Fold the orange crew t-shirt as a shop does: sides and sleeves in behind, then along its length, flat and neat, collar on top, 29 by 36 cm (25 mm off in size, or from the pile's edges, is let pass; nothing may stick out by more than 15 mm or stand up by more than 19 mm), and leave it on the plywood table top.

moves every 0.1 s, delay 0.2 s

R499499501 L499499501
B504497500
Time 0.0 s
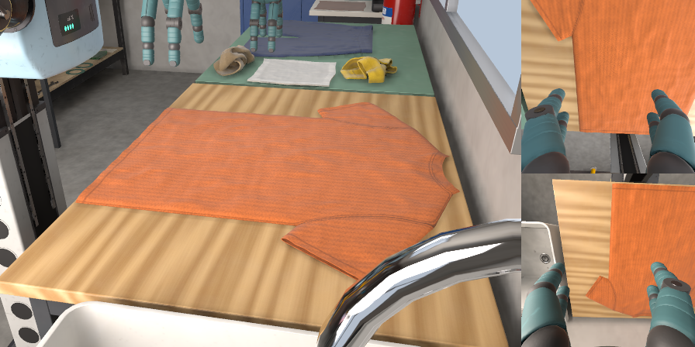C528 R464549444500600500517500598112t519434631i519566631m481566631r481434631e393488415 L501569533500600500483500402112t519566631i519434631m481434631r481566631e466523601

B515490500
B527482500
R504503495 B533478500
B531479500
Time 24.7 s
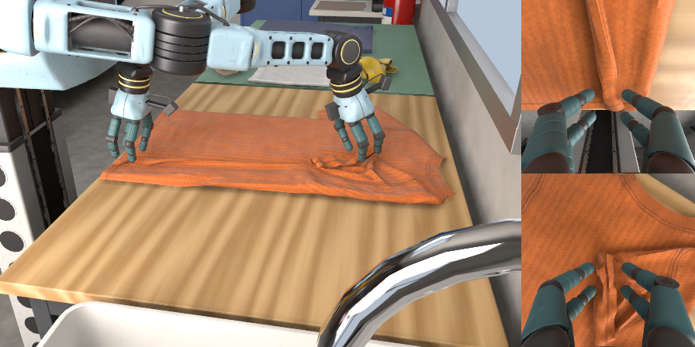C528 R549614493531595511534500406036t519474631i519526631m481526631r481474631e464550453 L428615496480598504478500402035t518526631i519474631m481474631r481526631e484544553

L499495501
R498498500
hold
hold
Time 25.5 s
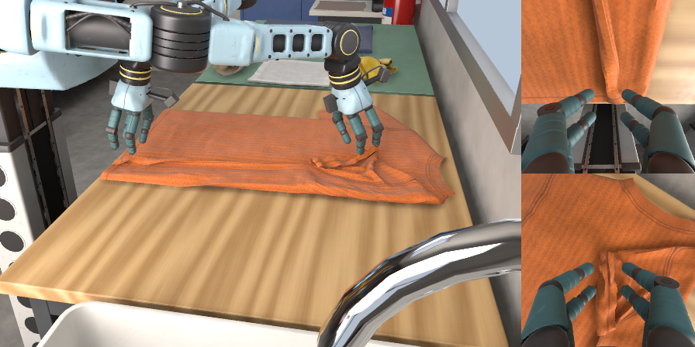C528 R548611493530595511534500406036t519474631i519526631m481526631r481474631e464548451 L428611497479597506478501402036t518526631i519474631m481474631r481526631e484543552

L497499492510500497500
L497501492511500497500
L497504493511500497500
L498507494510500496500
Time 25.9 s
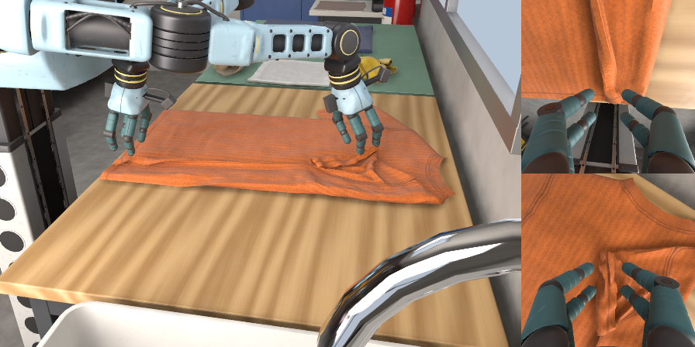C528 R548611493530595511534500406036t519474631i519526631m481526631r481474631e464548451 L428611494482597517478513403036t518526631i519474631m481474631r481526631e481542543

L498510495510500496500
L499511497510501497500
L498511498509501497500
L499510499507500498500
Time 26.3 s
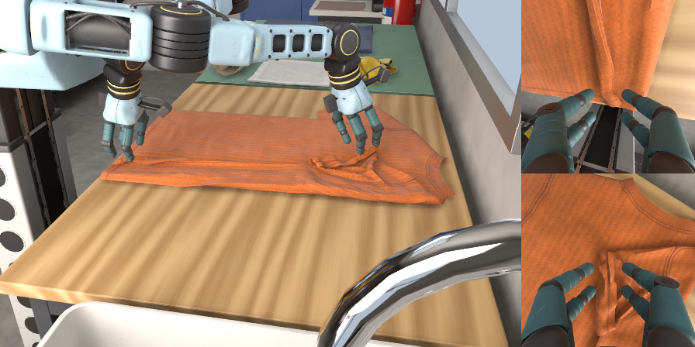C528 R548611493530595511534500406036t519474631i519526631m481526631r481474631e464548451 L427614492486595529479526406036t518526631i519474631m481474631r481526631e478543535

L499507502
L500503506
L501501509
L501500511
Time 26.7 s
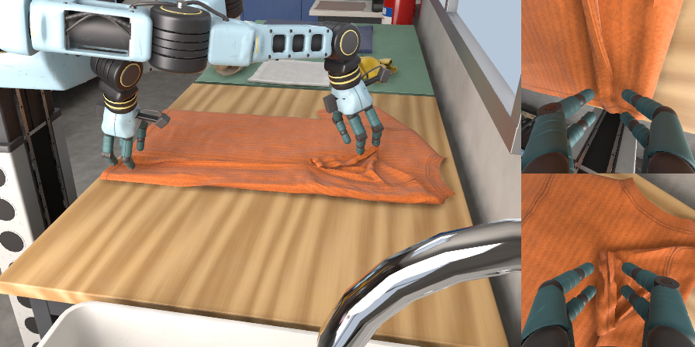C528 R548611493530595511534500406036t519474631i519526631m481526631r481474631e464548451 L427617492488592537480534408036t518526631i519474631m481474631r481526631e476544532

L501499512
L502499513
L502499514
L502500514
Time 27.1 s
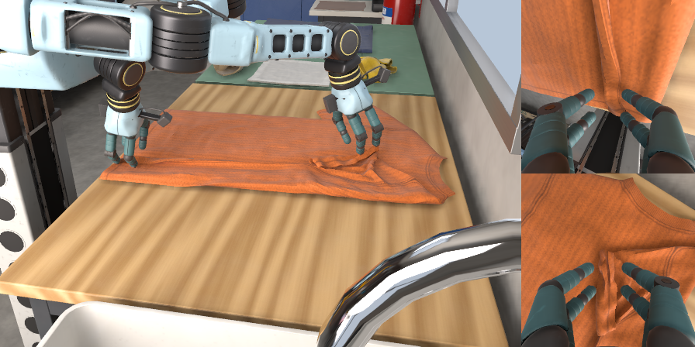C528 R548611493530595511534500406036t519474631i519526631m481526631r481474631e464548451 L428617496488592536480534408036t518526631i519474631m481474631r481526631e478544535

L502499514
L502499515
L502499515
L502499515
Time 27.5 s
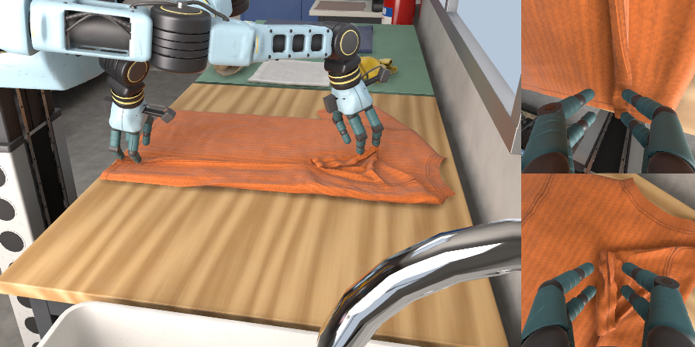C528 R548611493530595511534500406036t519474631i519526631m481526631r481474631e464548451 L429617501488592536480534408036t518526631i519474631m481474631r481526631e480543539

L502499515
L502499515
L502500515
L502500514
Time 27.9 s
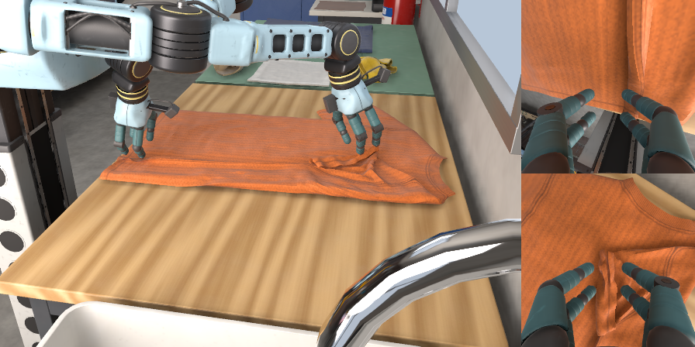C528 R548611493530595511534500406036t519474631i519526631m481526631r481474631e464548451 L431616506488592536480533408036t518526631i519474631m481474631r481526631e482542544

L502500513
L501499511
L501499510
L500499508
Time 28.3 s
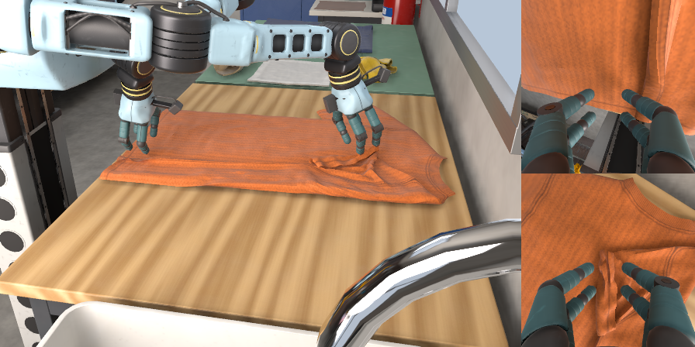C528 R548611493530595511534500406036t519474631i519526631m481526631r481474631e464548451 L432616511488592536480534408036t518526631i519474631m481474631r481526631e483541548

L500500505
hold
L499500501
hold
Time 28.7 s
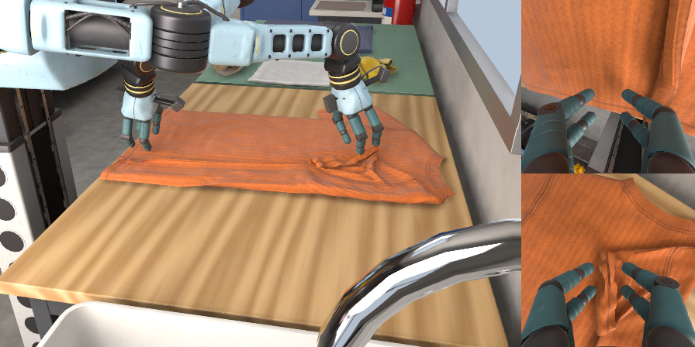C528 R548611493530595511534500406036t519474631i519526631m481526631r481474631e464548451 L432616513488592536480534408036t518526631i519474631m481474631r481526631e483540549

hold
R500498495502502501500
R501497490504504501500
R503496484506507502500
R504496481508508503500
R505497480509509504500
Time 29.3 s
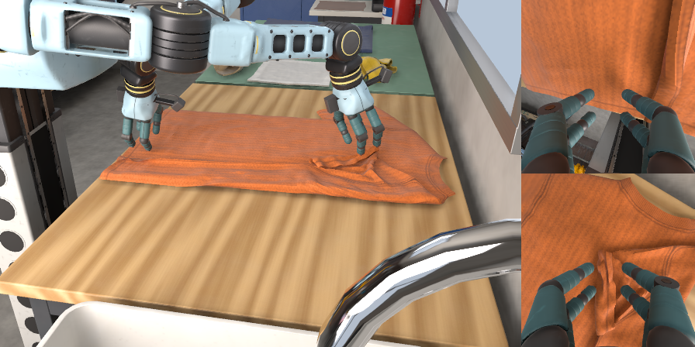C528 R548611491530595513531503405036t519474631i519526631m481526631r481474631e464548449 L432616513488592537480534408036t518526631i519474631m481474631r481526631e483540549

R504499480509509504500
R504500482509510504500
R504501483510511504500
R503502484511511504500
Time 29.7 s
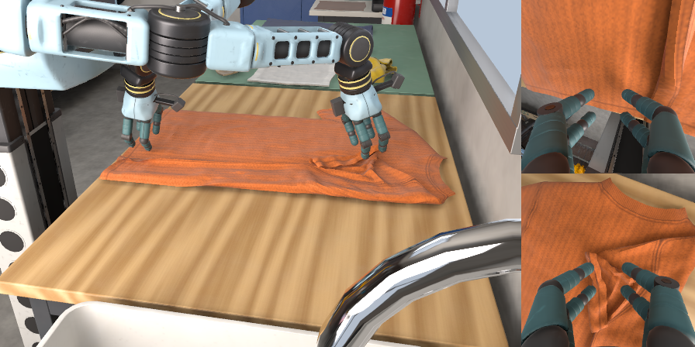C528 R550610485527594520520515403036t519474631i519526631m481526631r481474631e464549446 L432616513488592537480534408036t518526631i519474631m481474631r481526631e483541549

R502504486511511504500
R501506489510511504500
R501507491510511504500
R500508493509510504500
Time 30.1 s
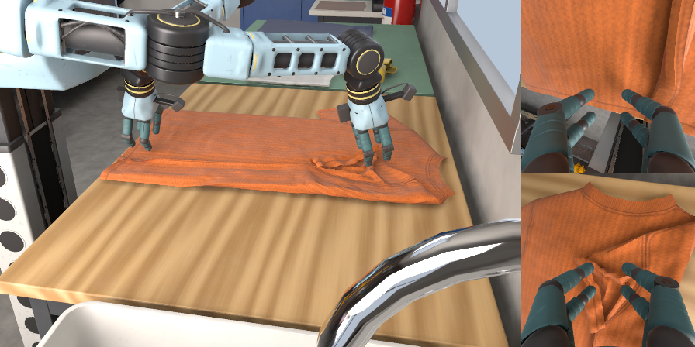C528 R552611479526592528506528404036t519474631i519526631m481526631r481474631e463551444 L432616513488592537480534408036t518526631i519474631m481474631r481526631e483541549

R499508495508509504500
R498508497507507503500
R498507499506506502500
R498504503504504501500
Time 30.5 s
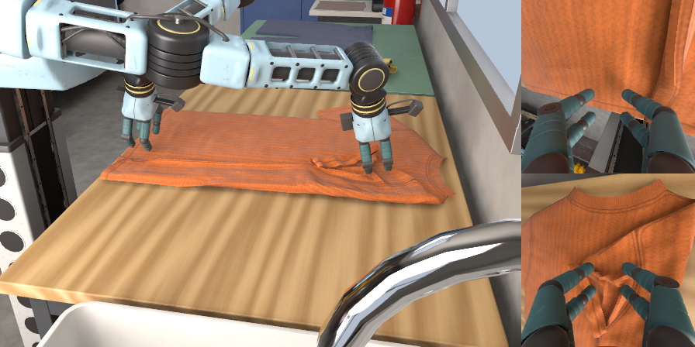C528 R553615477526590536493538408036t519474631i519526631m481526631r481474631e463552446 L432616513488592537480534408036t518526631i519474631m481474631r481526631e483540549

R497501507502503500500
R496499511
R495499513500501498500
R495499515500501498500
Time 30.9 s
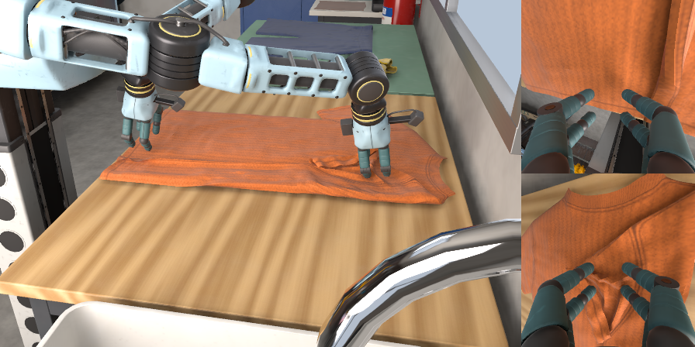C528 R553616478526588538488543410036t519474631i519526631m481526631r481474631e463553447 L432616513488592537480534408036t518526631i519474631m481474631r481526631e483541549

R495499516500501497500
R495498518
R495498518500501497500
R495498519
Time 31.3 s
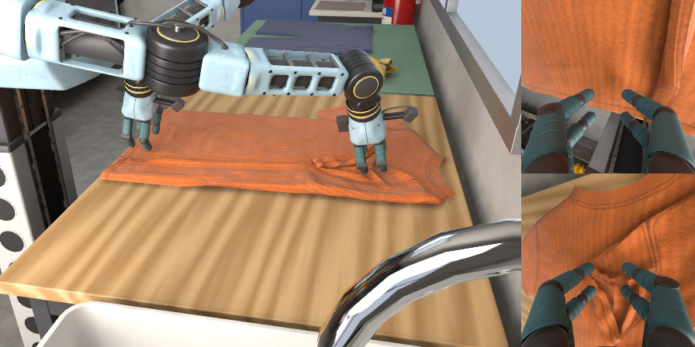C528 R552616484529588538488543410036t519474631i519526631m481526631r481474631e463555443 L432616513488592537480534408036t518526631i519474631m481474631r481526631e483541549

R495498520501501497500
R496498521501501497500
R495499521501501497500
R495499522500501497500
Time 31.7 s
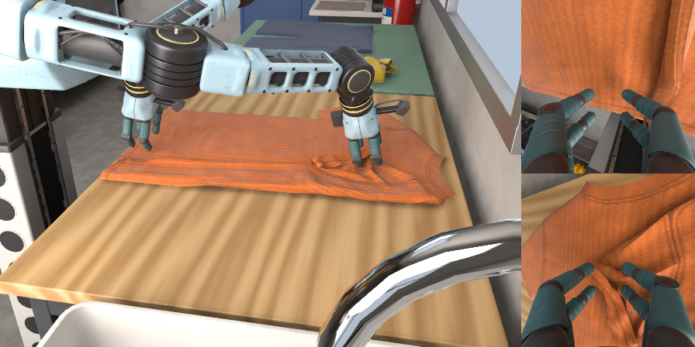C528 R551616489532587538488543411036t519474631i519526631m481526631r481474631e462555443 L432616513488592537480534408036t518526631i519474631m481474631r481526631e483541549

R495499522500502497500
R496498523
R496498522500501497500
R495498522500501497500
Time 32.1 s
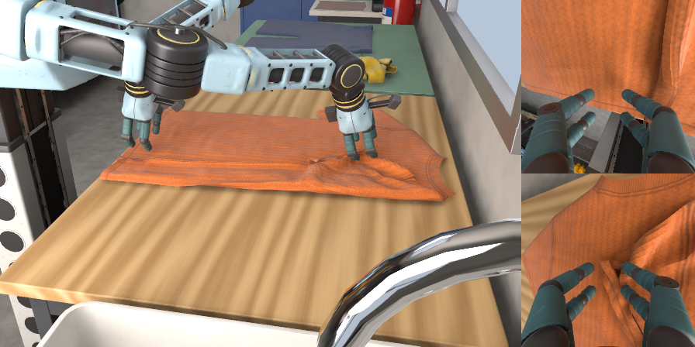C528 R551616498536586537488544411036t519474631i519526631m481526631r481474631e463555445 L432616513488592537480534408036t518526631i519474631m481474631r481526631e483541549

R495498521501501497500
R495499521501501497500
R496499521501501497500
R496499521500502497500
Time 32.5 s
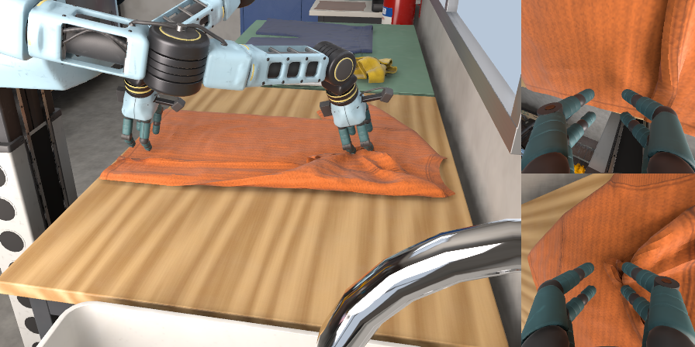C528 R550615506539584537488544411036t519474631i519526631m481526631r481474631e463555448 L432616513488592537480534408036t518526631i519474631m481474631r481526631e483541549

R496499519
R496498518500501498500
R496498517500501498500
R496498516500501498500
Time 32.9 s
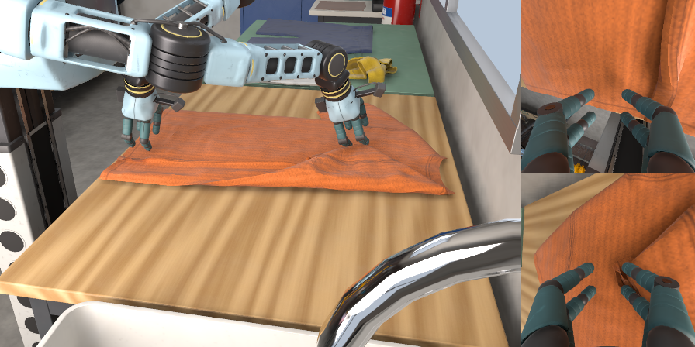C528 R549615513542583536488545411037t519474631i519526631m481526631r481474631e463555452 L432616513488592537480534408036t518526631i519474631m481474631r481526631e483541549

R496499514500501498500
R497499513500501498500
R497499511
R497499507501500499500
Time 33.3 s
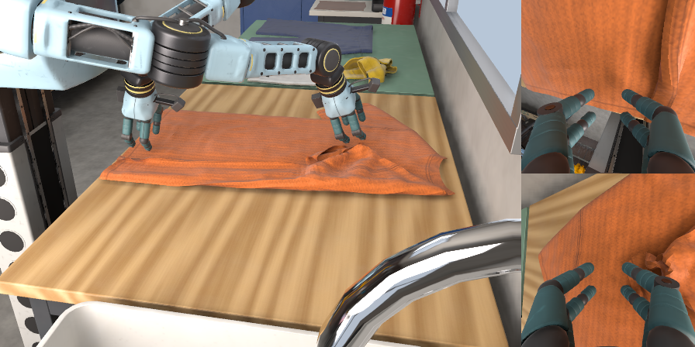C528 R549615518544582536488545411037t519474631i519526631m481526631r481474631e462555455 L432616513488592537480534408036t518526631i519474631m481474631r481526631e483541549

hold
R498499500500500499500
hold
hold
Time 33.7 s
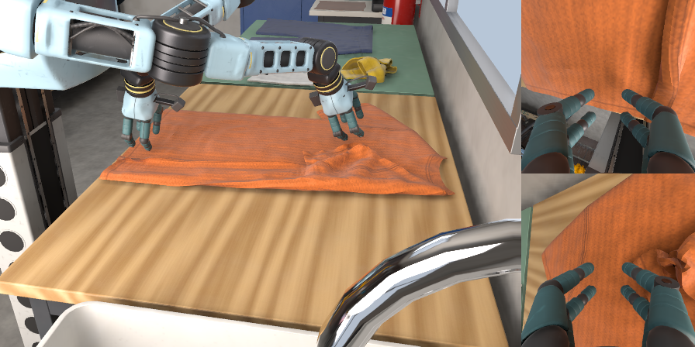C528 R548615521545582536488546412037t519474631i519526631m481526631r481474631e462555456 L432616513488592537480534408036t518526631i519474631m481474631r481526631e483541549

hold
hold
R498498499499499500500 L501495502499500499500
R498497499498498500500 L504491504
R498496498497498499500 L507488506497499498500
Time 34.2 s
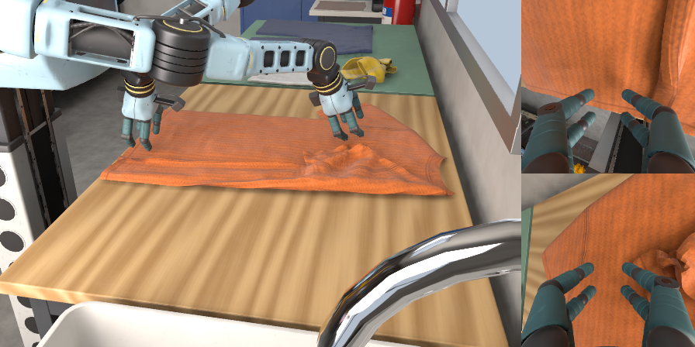C528 R548615521546581536489545412037t519474631i519526631m481526631r481474631e462555456 L432616513488592536480534408036t518526631i519474631m481474631r481526631e483540550

R498496498497497499500 L509486508497499498500
R498495497496497499500 L511485509496498498500
R498494496496496499500 L514484511496498498500
R498494496495496499500 L517484512496498498500
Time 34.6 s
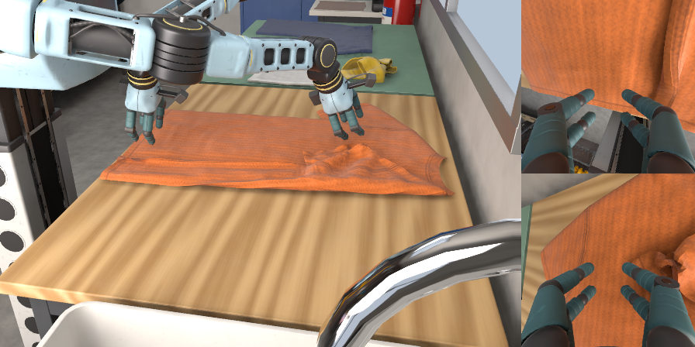C528 R548614520545582534492542410037t519474631i519526631m481526631r481474631e463554456 L435612516490594533481531407036t518526631i519474631m481474631r481526631e485536556

R498495495495495499500 L520483514496499498500
R497495495495495499500 L524483516495498498500
R497495494494495499500 L527484518495498498500
R497495494494495499500 L531484519495498498500
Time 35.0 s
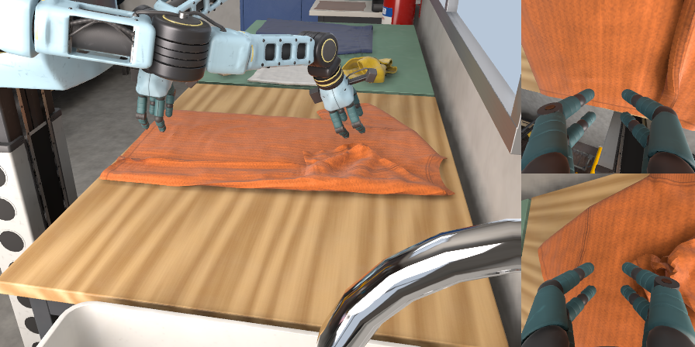C528 R548612519544584532497537407037t519474631i519526631m481526631r481474631e463552455 L442606520491596527484526405036t518526631i519474631m481474631r481526631e485531569

R497494494494495499500 L534485521495498497500
R497495493494495499500 L538486522495498497500
R498495492494495499500 L541487523495498497500
R498496492494495498500 L544488525495498497500
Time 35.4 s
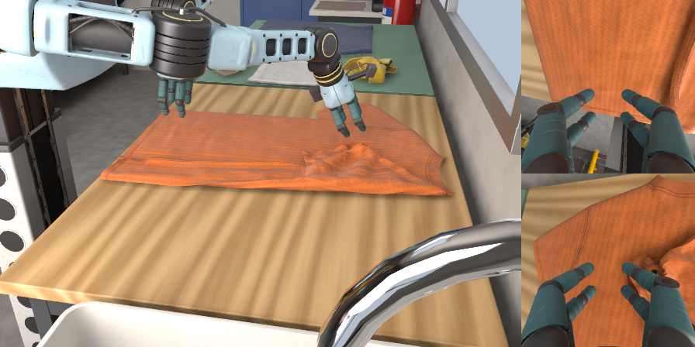C528 R547611517543586529503530405037t519474631i519526631m481526631r481474631e463551454 L453601526492598520487519403036t518526631i519474631m481474631r481526631e481528587

R497496492494495499500 L547489526495498497500
R497496492494495499500 L549491527495498497500
R497497491495495499500 L551492527496498497500
R498498491495495499500 L552493527496498497500
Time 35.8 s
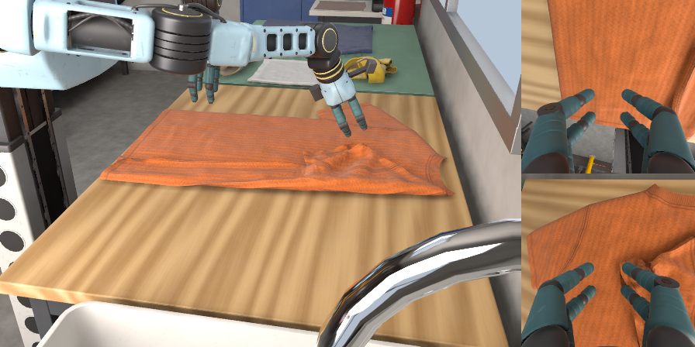C528 R547609514543587525509523403037t519474631i519526631m481526631r481474631e464549453 L470597534494599513490512401036t518526631i519474631m481474631r481526631e473528604

R498498491495496499500 L553494527496498497500e483502520
R498498491495496499500 L552495527496498497500e486501515
R497498492495496499500 L551496527496498497500e490501510
R497498492496496499500 L549497525496499497500
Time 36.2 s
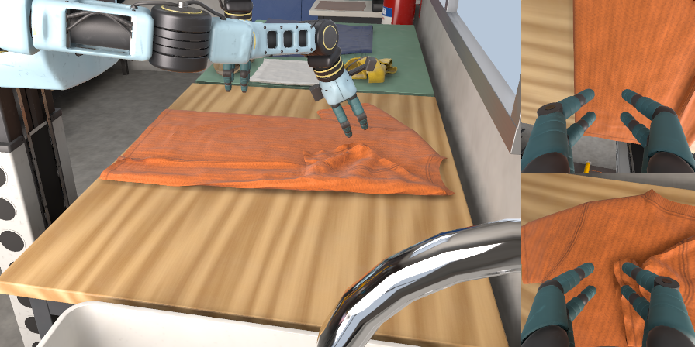C528 R547609511542588522515517403037t519474631i519526631m481526631r481474631e464548451 L489595543496600507493507400036t518526631i519474631m481474631r481526631e466529612

R498498492496496499500 L547497523497499497500
R498499492496497499500 L543498521497499498500
R498499493497498499500 L537499518498499498500
L524500511
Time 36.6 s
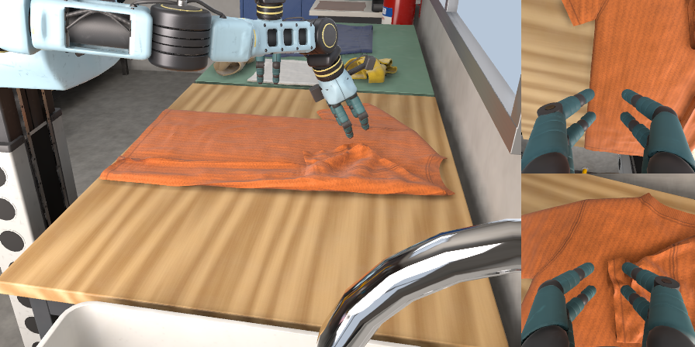C528 R546609509543588519520511403037t519474631i519526631m481526631r481474631e464548450 L506594552498600502494502400036t518526631i519474631m481474631r481526631e464530614

R498499498499499500500 L512500505
L503499500
L500499499500500499500
hold
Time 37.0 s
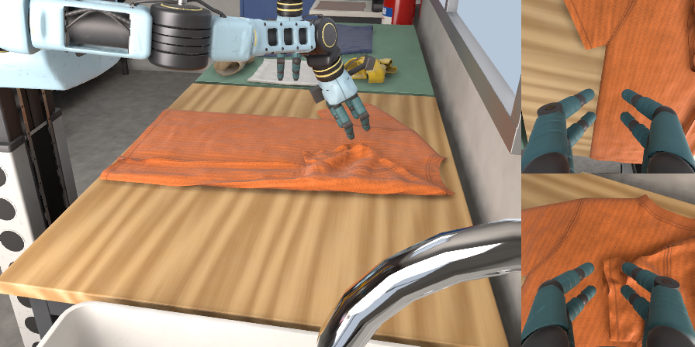C528 R546609508543589517522509403037t519474631i519526631m481526631r481474631e464547449 L515594556499600500495500400036t518526631i519474631m481474631r481526631e465531614

hold
R498499498 B501501500
R496499498 B502502499
R495499497 B503504499
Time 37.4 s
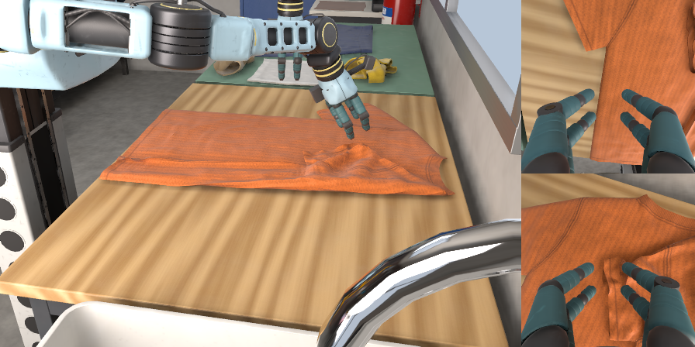C528 R546609508542589517522509403037t519474631i519526631m481526631r481474631e464547449 L515594556500600500495500400036t518526631i519474631m481474631r481526631e465531614

R494500496 B503505499
R492500495 B504506498
R490499494500499500500 L498499499 B506508497
R489499493 B507509497
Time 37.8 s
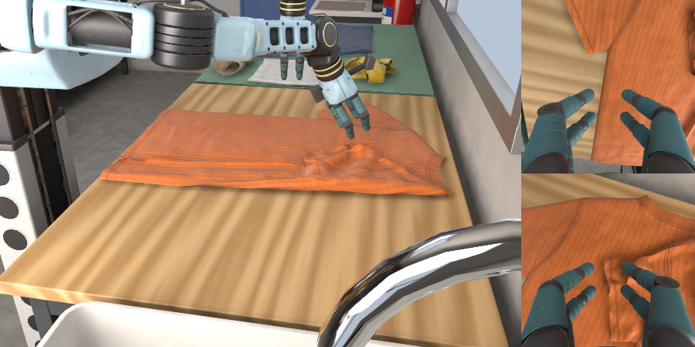C528 R546609508543589517521509403037t519474631i519526631m481526631r481474631e465547449 L517594557500600500495500400036t518526631i519474631m481474631r481526631e467531615

R489500492 B508510497
R487499492 B508511497
R486499491500499500500 B509511497
R485499491 B509512497
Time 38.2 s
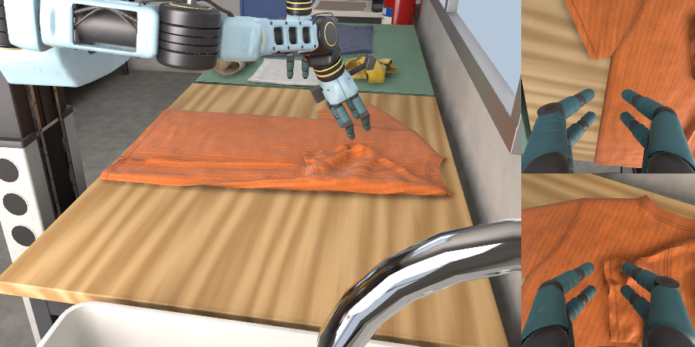C528 R547609508543589517521509403037t519474631i519526631m481526631r481474631e469546445 L522594560500600500494500400036t518526631i519474631m481474631r481526631e472531618

R485499490500499500500 B509512496
R485500490 B509513496
R484499490500499500500 B510513496
R484500491 B510512496
